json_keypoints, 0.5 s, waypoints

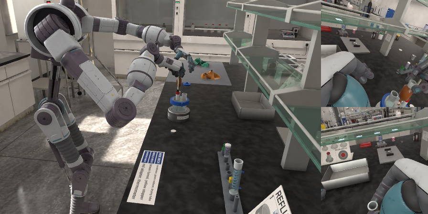R 662 48 1078, 39 52 -76, 82 -58 2, 4, tips 22 41 153, 24 75 155, 9 56 78. L 700 209 1085, -40 -65 -65, -85 53 -1, 119, tips 21 14 152, 30 -130 154, 6 -130 154. Base. Camera 364 -1474 1512, 11 92 -39, 99 -11 3
{"right": {"points": [616.0, -14.1, 1170.0, 652.4, 55.0, 1078.1, 672.1, 41.1, 1078.6], "thumb": [21.6, 40.9, 153.1], "index": [23.7, 75.4, 154.7], "middle": [9.1, 55.5, 78.4]}, "left": {"points": [748.1, 286.3, 1163.1, 641.5, 245.6, 1084.2, 759.4, 172.0, 1085.5], "thumb": [21.2, 13.7, 151.9], "index": [29.5, -129.7, 153.5], "middle": [5.7, -130.3, 154.3]}, "base": [0.0, 0.0, 0.000]}

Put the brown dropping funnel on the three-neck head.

{"right": {"points": [616.3, -13.9, 1171.3, 652.1, 55.6, 1079.3, 673.1, 40.7, 1079.9], "thumb": [21.6, 39.9, 153.1], "index": [23.6, 76.1, 154.4], "middle": [9.1, 55.5, 78.3]}, "left": {"points": [748.3, 286.3, 1163.5, 641.8, 245.6, 1084.6, 759.7, 172.0, 1085.9], "thumb": [21.2, 13.7, 152.0], "index": [29.6, -129.6, 153.6], "middle": [5.7, -130.0, 154.0]}}
